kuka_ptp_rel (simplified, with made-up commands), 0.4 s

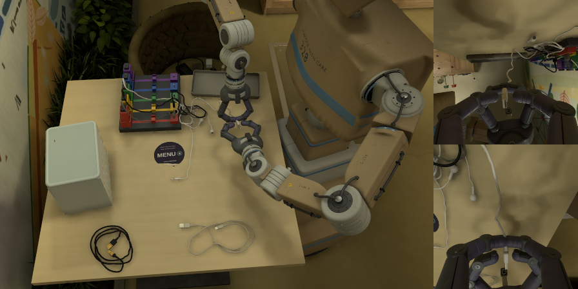R joints 104 5 -97 103 -69 7 19, 341 -9 90, 1 22 -98, -99 16 2, 0, tips 0 -6 129, 0 5 129. L joints 78 40 -110 105 -1 24 -33, 344 5 104, -9 -96 -26, 99 -11 6, 19, tips 0 18 130, 0 -18 130. Torso joints 398. Base. Camera 685 730 1124, -20 -53 -82, -94 34 1

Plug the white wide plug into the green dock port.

L: GRIP(10.2)
L: SET_thumb({thumb_x 0.0, thumb_y -3.5, thumb_z 0.0})
L: SET_index({index_x 0.0, index_y 4.9, index_z -0.1})
